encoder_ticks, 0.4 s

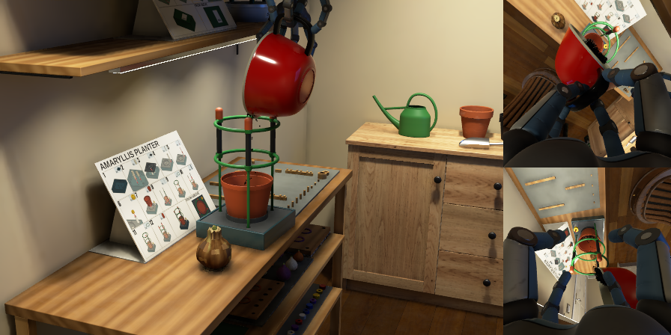R joints 42 76 -86 62 89 -79 -106, 853 -330 497, 5 25 -97, -57 80 18, 109, tips 0 -65 179, 64 0 179, 0 64 179, -64 0 179. L joints 16 84 -84 91 73 -90 -111, 742 -68 632, 20 -3 -98, 98 -7 20, 96, tips 0 50 177, 6 0 177, 0 -67 178, -6 0 177. Torso joints 761. Base. Camera 159 1659 775, 36 -89 -29, -93 -37 0
2529,2909,1066,2758,3055,1150,838,109,0,-65,179,64,0,179,0,64,179,-64,0,179,2234,3006,1087,3079,2882,1020,782,96,0,50,177,6,0,177,0,-67,178,-6,0,177,761,0,0,2048

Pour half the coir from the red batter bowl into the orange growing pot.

2530,2909,1066,2760,3055,1150,839,109,0,-64,179,64,0,179,0,64,179,-64,0,179,2226,3009,1096,3053,2897,1015,762,82,0,12,160,-43,0,125,1,-2,148,43,0,125,762,0,0,2048
